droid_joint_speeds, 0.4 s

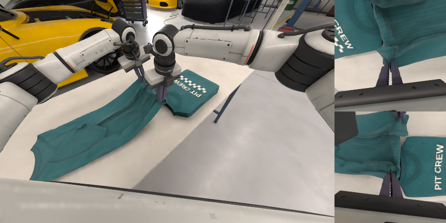R joints 98 2 -98 73 95 -76 30, 514 74 132, 13 12 -98, 65 -76 -1, 3. L joints 82 28 -74 69 -114 83 80, 663 199 132, 35 1 -94, -62 76 -22, 8. Torso joints 342. Base. Head 6 52. Camera 145 8 504, 62 6 -78, 10 -100 0

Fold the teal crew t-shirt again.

[0.21, 0.19, 0.07, 0.23, 0.04, 0.01, 0.04, 0.98, 0.11, 0.10, 0.09, 0.24, -0.04, -0.02, 0.11, 0.95, -0.002, 0.000, 0.000, 0.000, 0.00, 0.00]
